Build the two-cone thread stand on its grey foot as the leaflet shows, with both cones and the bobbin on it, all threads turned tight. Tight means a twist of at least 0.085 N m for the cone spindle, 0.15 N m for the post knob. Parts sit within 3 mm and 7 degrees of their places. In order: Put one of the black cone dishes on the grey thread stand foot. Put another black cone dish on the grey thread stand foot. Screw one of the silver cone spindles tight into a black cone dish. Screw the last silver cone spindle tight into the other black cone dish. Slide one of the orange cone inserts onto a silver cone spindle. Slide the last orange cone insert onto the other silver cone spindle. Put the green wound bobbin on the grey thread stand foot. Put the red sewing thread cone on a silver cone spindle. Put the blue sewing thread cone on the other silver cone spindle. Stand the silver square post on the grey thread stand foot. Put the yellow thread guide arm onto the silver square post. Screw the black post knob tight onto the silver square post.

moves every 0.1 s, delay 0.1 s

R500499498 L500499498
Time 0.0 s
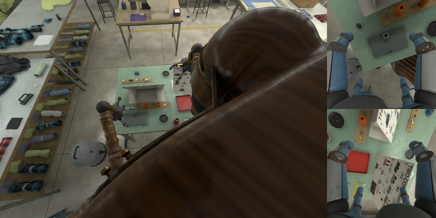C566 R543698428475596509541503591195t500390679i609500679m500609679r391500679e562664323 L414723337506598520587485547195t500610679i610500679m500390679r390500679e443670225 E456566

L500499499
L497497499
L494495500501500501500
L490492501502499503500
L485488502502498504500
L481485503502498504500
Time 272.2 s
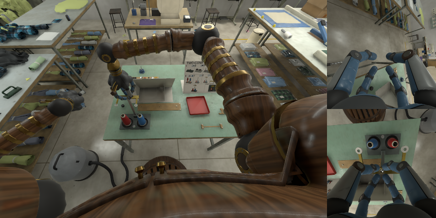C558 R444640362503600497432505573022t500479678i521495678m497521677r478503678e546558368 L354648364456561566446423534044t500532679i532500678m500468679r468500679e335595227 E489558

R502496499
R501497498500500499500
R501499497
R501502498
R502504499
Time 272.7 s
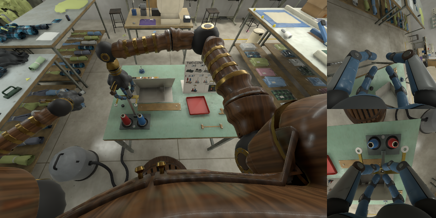C558 R445639362504600497432505573022t500479678i521495678m497521677r478503678e546558368 L354648364456561566446423534044t500532679i532500678m500468679r468500679e335595227 E489558

R502503499
R502499499
hold
hold
R501499499
hold
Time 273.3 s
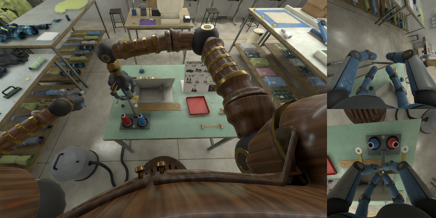C558 R445640362504600497432505573022t500479678i521495678m497521677r478503678e546559368 L354648364456561566446424534044t500532679i532500678m500468679r468500679e335595227 E489558

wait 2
R501498499
R501496499
R501496499
R500498500
R500500500
R501502499
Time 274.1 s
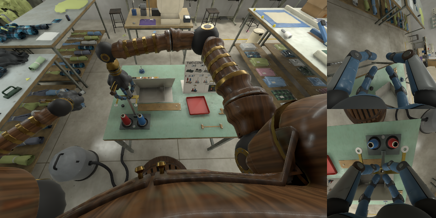C558 R444639362504600497432505573022t500479678i521495678m497521677r478503678e545558368 L354648364456561566446423534044t500532679i532500678m500468679r468500679e335595227 E489558

R501504499
R501504499
R502503499
R502503499
hold
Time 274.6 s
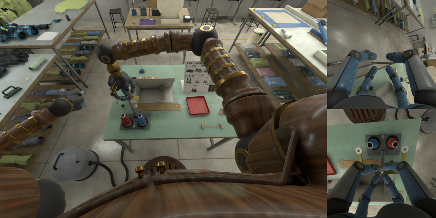C558 R444641362504600497432505573022t500479678i521495678m497521677r478503678e545560368 L354648364456561566446424534044t500532679i532500678m500468679r468500679e335595227 E489558

R501499499
hold
hold
R502499499
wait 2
R501499499500501500500i493504496m503494497 L508499502496502500500t500502500i502500500m500498500r498500500
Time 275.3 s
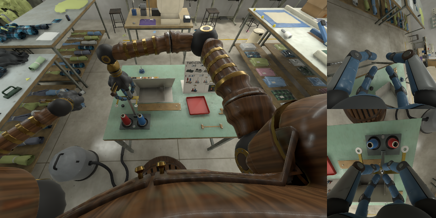C558 R444641362504600497432505573022t500479678i521495678m497521677r478503678e545560368 L354648364456561566446424534044t500532679i532500678m500468679r468500679e335595227 E489558

Rt500499499i498504498m503499499r502497498 L516500506491505500500
Rt500491501i508504500m503509501r493497500 L528505512485508500500
Rt500486501i514504501m503515501r487497501 L537510517480511500500
Rt500487502i515504502m503515502r486498502 L541514519478513499500
R502498499i510501501 L542517518478514498500
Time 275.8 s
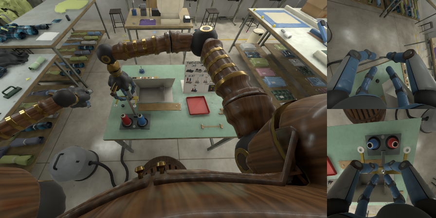C558 R444641362505600497433505574035t500471678i527499677m499527678r473501678e545560368 L366652369463574556451433556048t500534679i534500678m500466679r466500679e333584245 E489558

R501493498m501504500 L541521517479514498500
R503486499500499500500t500503500i497500500m500497500r502500500 L539523516481514497500
R511481502502496500500t500504499i495500499m500495499r505500499 L537526516483514496500
R521480505505494500500i499500500m500499500r503500499 L536528516484514495500
R533485509508491500500t500502499i499500499m500499499r502500499e527482501 L535529515485514495500
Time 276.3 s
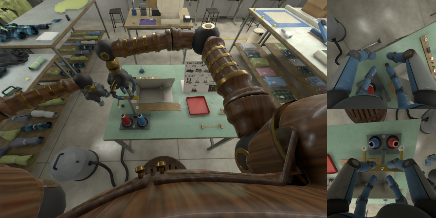C559 R447635363505600499430504571045t500467679i533500678m500533678r467500679e550555368 L390668378481594529471466590048t500534679i534500678m500466679r466500679e342577281 E489558

R542492512510489499500t500500501i499500500m500500501r500499500e533482500 L533529514486514495500
R547497514510488498500t500500501i499500501r500500501e539486499 L531528513487513494500
R548501515510488498500i499500501e541491498 L527527511489511494500
R549504515510488498500m500499500e542493496 L522524509491509495500
R549507514510489497500e540492494 L518521508493508496500
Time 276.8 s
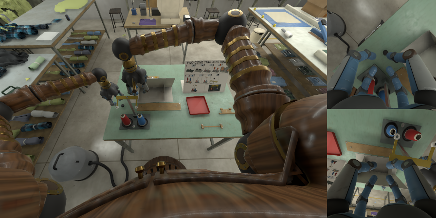C559 R471633371504598519416493553045t500468679i533500679m500533679r468500679e573547367 L406684385495600507493493599048t500534679i534500678m500466679r466500679e354585299 E489558

R548509514509490496500e540494493 L513517506495506497500
R548510514509490496500e540494491 L508513503497504498500
R548511515509490496500e540495489 L504509501499502499500
R548513515509490496500e539498488 L502505500
R547515514509491496500e538498487
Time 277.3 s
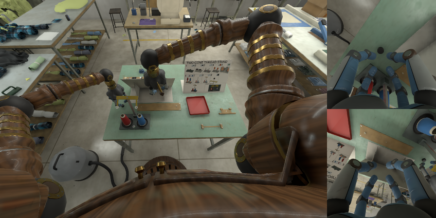C559 R497639381505593538406491533044t500468679i532500679m500532679r468500679e596543361 L411692388500600499501501600048t500534679i534500678m500466679r466500679e359589303 E489558

R547517514509491495500e534500487 L500500500
R546519514509491495500e533502486
R545519514509491495500e532503485
R545521513509492495500e530505485
R544522513509492495500
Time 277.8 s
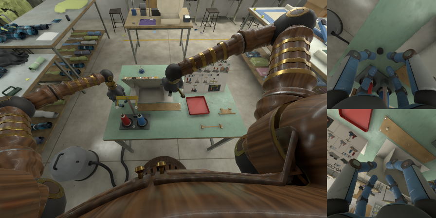C559 R520648389504585552401495516044t500468679i532500679m500532679r468500679e611543354 L411693388500600500501500600048t500534679i534500678m500466679r466500679e359590303 E489558

R543524513509492494500
R542526513509492493500e522513488
R541528512509493494500e521515488
R540529512509493494500e519520488
R538531512509493493500e520525488
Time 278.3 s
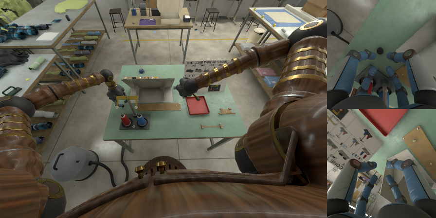C559 R546664398504574568400506499044t500468679i532500679m500532679r468500679e629551344 L411693388500600500501500600048t500534679i534500678m500466679r466500679e359590303 E489558

R536531511509493493500e526540481
R531529509508494494500e531550473
R525524506506496495500e528549471
R516516504505497496500e519536478
R509509503e509523487
